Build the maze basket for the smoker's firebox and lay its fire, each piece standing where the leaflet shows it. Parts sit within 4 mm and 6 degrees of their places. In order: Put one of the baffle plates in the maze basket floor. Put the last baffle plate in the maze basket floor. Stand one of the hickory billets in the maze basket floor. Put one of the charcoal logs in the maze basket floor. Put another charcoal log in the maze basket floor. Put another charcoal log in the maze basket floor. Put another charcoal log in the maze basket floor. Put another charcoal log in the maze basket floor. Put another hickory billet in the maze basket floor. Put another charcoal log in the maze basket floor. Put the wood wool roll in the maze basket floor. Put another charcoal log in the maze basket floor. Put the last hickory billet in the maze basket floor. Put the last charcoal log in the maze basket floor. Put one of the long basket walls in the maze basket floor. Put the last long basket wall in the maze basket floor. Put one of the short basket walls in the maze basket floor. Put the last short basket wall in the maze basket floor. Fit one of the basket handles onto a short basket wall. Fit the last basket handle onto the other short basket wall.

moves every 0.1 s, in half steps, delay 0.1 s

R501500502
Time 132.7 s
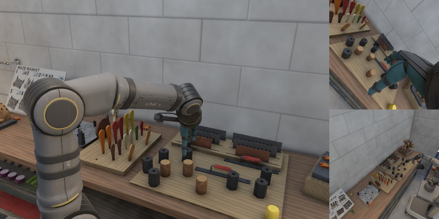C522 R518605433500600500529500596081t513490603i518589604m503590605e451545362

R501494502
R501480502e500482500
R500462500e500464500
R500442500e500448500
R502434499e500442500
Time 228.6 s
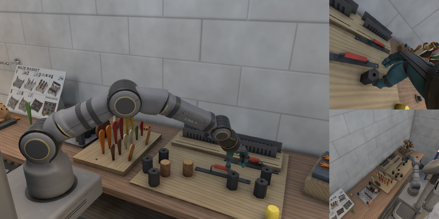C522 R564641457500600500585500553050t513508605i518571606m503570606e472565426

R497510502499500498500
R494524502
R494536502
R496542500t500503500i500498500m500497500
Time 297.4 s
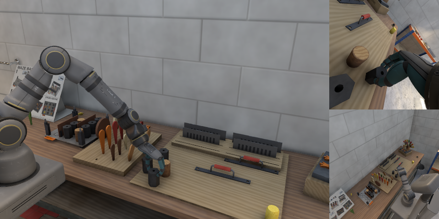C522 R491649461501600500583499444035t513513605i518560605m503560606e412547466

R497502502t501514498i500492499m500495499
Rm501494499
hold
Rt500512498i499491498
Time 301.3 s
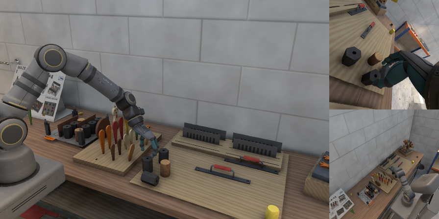C522 R484641483500600499576499435050t512508605i518570605m503570605e407546470

R497538499
R498542501t500504500i500497500m500497500
R500540500t500506500i500495500m500495500
R500532500t500506500i500495500
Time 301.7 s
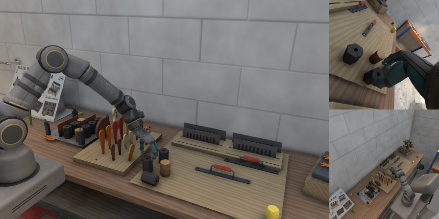C522 R484646483500600500576500435047t512510605i518569605m503569605e408548473

R500520500t500505500i500495500m500495500
Rt500504500i500495500m500495500
Rt500504500i500495500m500495500
Rt500499500i500495500m500495500
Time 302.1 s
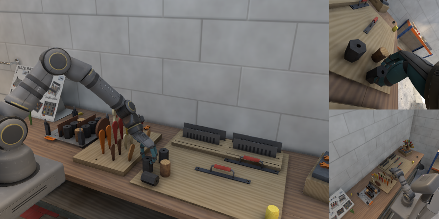C522 R484649483500600501576500435036t512514605i518563605m503563605e409550474

Rt500502500i500499500m501500500
Rt501508499i499497500m500499500
R501498502t501514498i499495499m500499499
R501480502t501514497i499493498m500497499
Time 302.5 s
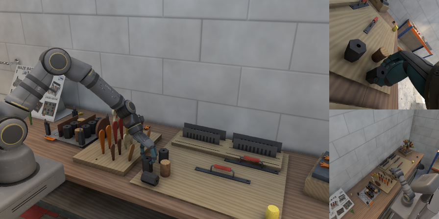C522 R484649483500600501576500435035t513515605i518562606m504562605e409550474

R501456502498498501500t501514497i500491498m500495499
R501422502m500494499
R498396501497494499500
R490376514500486500500
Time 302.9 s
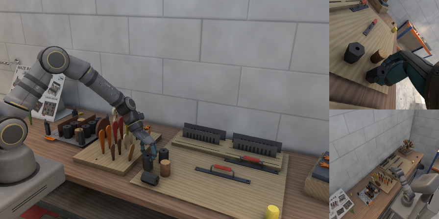C522 R484644483500600500576500435034t513516604i518562605m503562605e407547472

R473368529500478500500
R453378553500470500500
R436394574498466501500
R422414590498464501500
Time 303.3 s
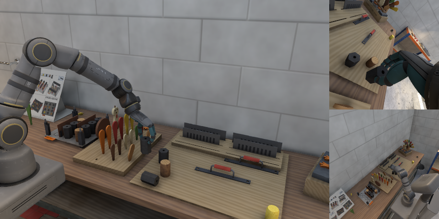C522 R481626486500600500582500443034t513516604i518562605m503562605e400539464

R414426600498464501500
R409436606498464501500
R405440608500464500500
R405446611500464500500
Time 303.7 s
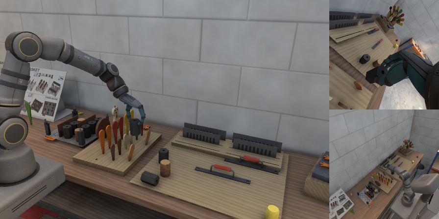C522 R467612502500600499592500461034t513516604i518562605m503562605e390534459

R403450612500464500500
R404458613498464501500
R402466615498464501500
R401476616499464503500
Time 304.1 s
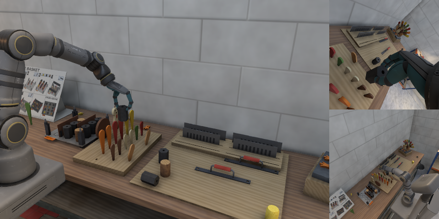C522 R454605517501600499597499477034t513516604i518562605m503562605e387533459

R399486617501464502500t500513498
R399496617501464502500
R401506616500464500500
R401516616500464500500
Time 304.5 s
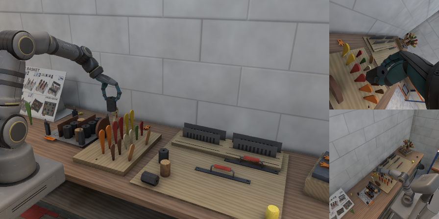C522 R437603537500600499600500498034t512516605i518562605m503562605e385535465

R401526613500464500500e496530557
R401536613500464500500
R403544609501464502500
R405550608501464502500
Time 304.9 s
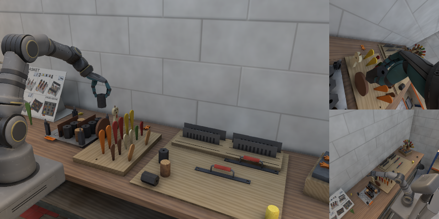C522 R422606554501600498599499517034t512516605i518562605m503562605e384540475

R407556607501464502500
R407558607501462502500
R409562606500462500500
R416566599502464499500
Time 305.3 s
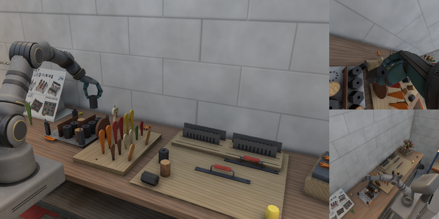C522 R408615571500600498594500535034t512516605i518562605m503562605e381549485

R426568585502464499500
R445570563503470501500
R464566544501476502500
R480548525
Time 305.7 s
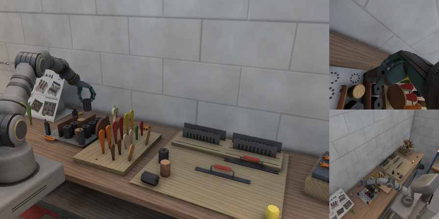C522 R397625584501600498586500551034t512516605i518562605m503562605e379559493

hold
hold
hold
hold
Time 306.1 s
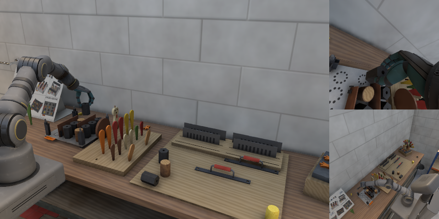C522 R395630586501600498584501555034t512516605i518562605m503562605e379561495

hold
hold
R503498498
R505496497
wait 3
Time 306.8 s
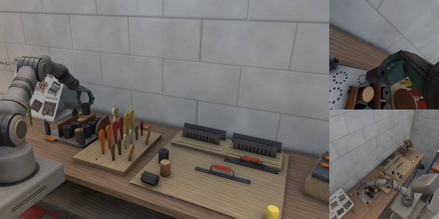C522 R395630586501600498584500555034t512516605i518562605m503562605e379561494

hold
R504510500500498500500
R507522500
R509540499
R506554498
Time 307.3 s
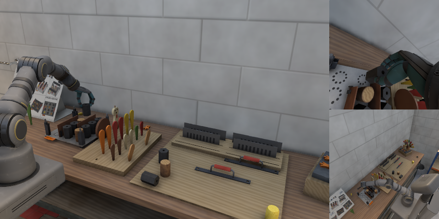C522 R396632586501600498583500556034t512516605i518562605m503562605e379562495

R503564498
R502568499
R502562499
R502552499503500501500
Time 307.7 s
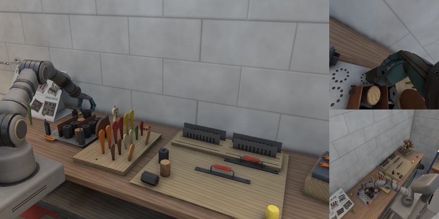C522 R396641586501600498583501556034t512516605i518562605m503562605e379564496

R502538499
R502528499t501510498i500494499m500496499
Rt500503500i500498500m500499500
Rt500499500i500501500m500501500
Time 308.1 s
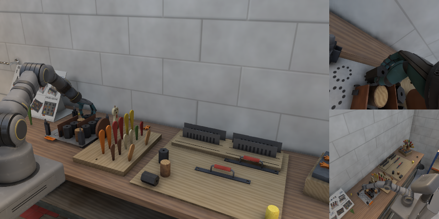C522 R396647586501600499583500556034t512515605i518562605m503562605e378567498

Rt500499500i500501500
Rt500499500i500502500m500502500
Rt500498500i500503500m500503500
Rt500497500i500503500m500504500
hold
Rt500499500m500501500
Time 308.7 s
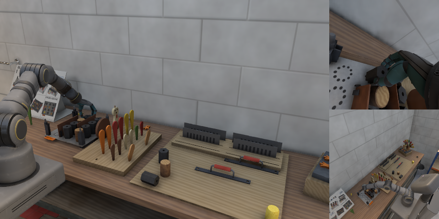C522 R396648586501600499583500556041t512512605i518565605m503566606e378568498

hold
hold
Rt500501500
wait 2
R500478500
R503454498t500498500i500503500m500502500
R511424488500504500500t500496500i500505500m500504500
R525404472500510500500i500504500
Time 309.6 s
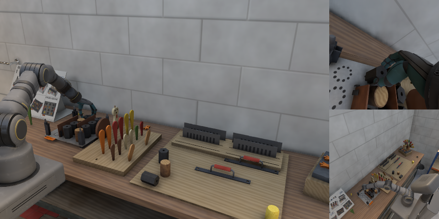C522 R396645586501600499583500556044t512511605i518567605m503568606e378565497

R547404447498516501500e522424453
R568414424498520501500e528416440
R585430403498522501500e531414430
R595442392500524500500
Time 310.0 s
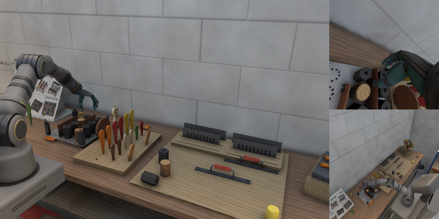C522 R403631578500600499587500549050t512508605i518570605m503570606e382553489

R598448385500524500500
R599452384500524500500
R599452384498524501500
R599454384498526501500
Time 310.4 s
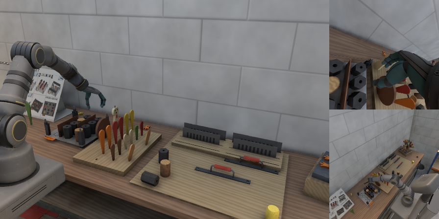C522 R417623561500600500592500538050t512508605i518570605m503571606e385542477

R600454386497526499500
R600456386499524498500
R600460386499524498500
R599464384500524500500
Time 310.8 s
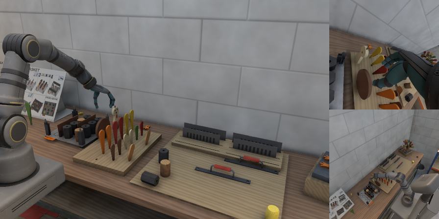C522 R432616544500600499597500526050t512508605i518570605m503571606e386536466

R601470383498524501500
R601476383498524501500
R603486382498526501500
R602494381500526500500
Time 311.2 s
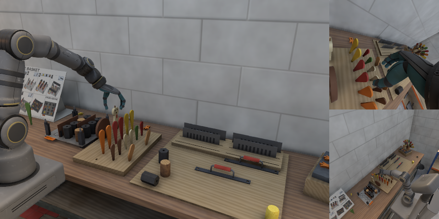C522 R447612527500600499599500514050t512508605i518570605m503571606e387533457

R602502381500524500500
R603508382500524500500
R603516382499524498500
R601524383499524498500
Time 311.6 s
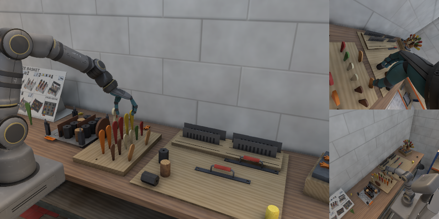C522 R463612509499600500600501501050t512508605i518570605m503571606e388532454

R599532384499524498500
R599536384500524500500
R599540387500524500500
R599544387500524500500
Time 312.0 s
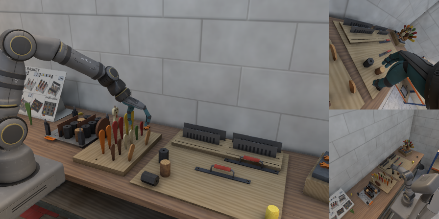C522 R476616493500600499599500490050t512508605i518570605m503571606e392533454

R599544387499524498500
R598546385499524498500
R598544385499524498500
R596544387500524500500
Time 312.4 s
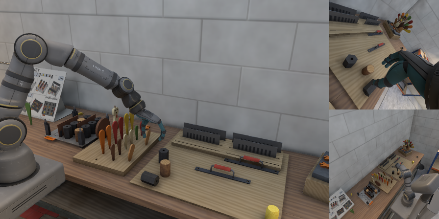C522 R490622476499600499597501477050t512508605i518570605m503571606e401536456

R593542393502524499500
R586540400502524499500e574544486
R574534415501522497500e564542485
R559528429499520498500
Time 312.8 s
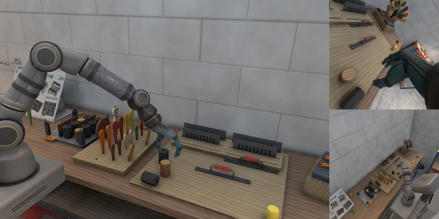C522 R505629460499600500594501465050t512508605i518570605m503571606e412542456

R538518455499514498500
R520510475
hold
hold
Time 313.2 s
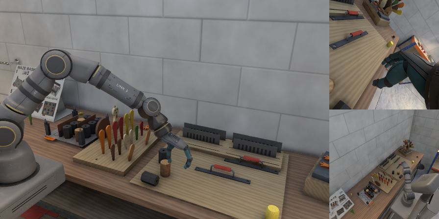C522 R512633451499600500590500457050t512508605i518570605m503571606e419547454

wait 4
R498500501
hold
hold
R499500503
hold
hold
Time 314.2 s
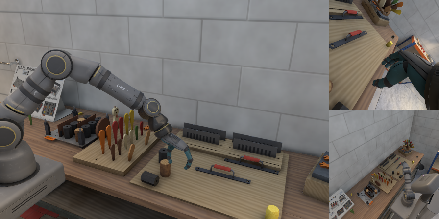C522 R512633451500600500590500457050t512508605i518570605m503571606e419547454

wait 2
B500494500
B500484500
B500471501
B500460501
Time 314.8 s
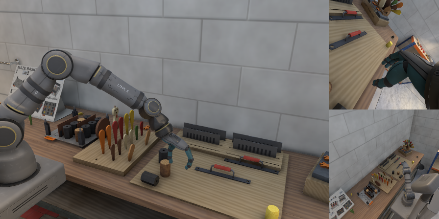C522 R515633449500600499590500457050t512508605i518570605m503571606e424547452

B500450501
B500441501
B500435502
B500430502
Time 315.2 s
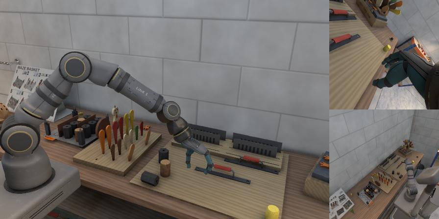C522 R534633441500600499590500457050t512508605i518570605m503571606e444547443

B501429502
B501428502
B500431502
B500436502
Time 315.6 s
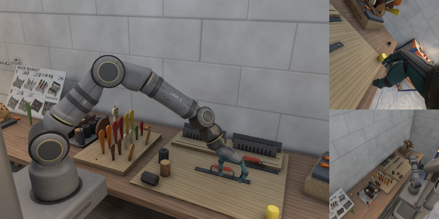C522 R560633430500600499591500458050t512508605i518570605m503571606e470547431

B500443502
B500451501
B500461501
B500473501
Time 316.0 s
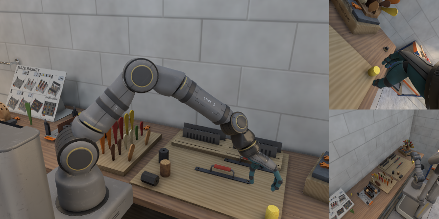C522 R580633421500600500591500458050t512508605i518570605m503571606e488547423

B500486501
hold
hold
R498498501
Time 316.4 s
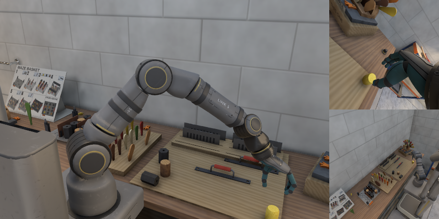C522 R584633419500600500591500458050t512508605i518570605m503571606e491547422

hold
hold
hold
R501508487
R503520475500502500500
